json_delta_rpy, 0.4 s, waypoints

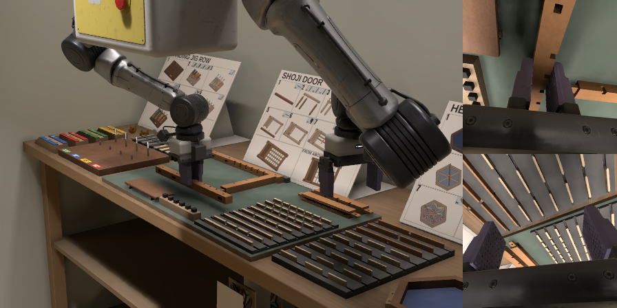R 304 -220 153, 0 0 -100, -96 26 0, 94. L 252 269 55, 0 -1 -100, 100 -1 0, 19. Base. Camera -652 -1125 581, 57 78 -27, 80 -59 -1

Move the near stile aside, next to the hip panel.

{"right": {"position": {"x": -0.1, "y": 0.0, "z": 0.0}}, "left": {"position": {"x": 0.2, "y": 0.2, "z": -17.9}, "grip": 0.00}}
